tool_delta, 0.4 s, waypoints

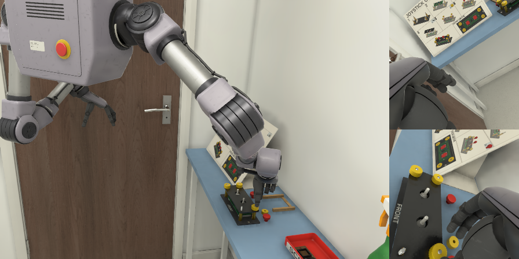R 254 601 995, 0 100 0, 24 0 97, 34, tips 14 22 124, 23 71 125, 5 72 125, -11 40 66, -27 38 59. L -373 466 1306, 0 100 0, -94 0 -34, 96, tips 15 12 123, 26 -105 124, 5 -106 125, -16 -106 122, -40 -102 103. Base. Camera 1484, 2 34 94, 100 -6 0

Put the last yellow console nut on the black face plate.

R481525498500500450501t499499500i500500500r500500500l500500499 L500500499 B500500500
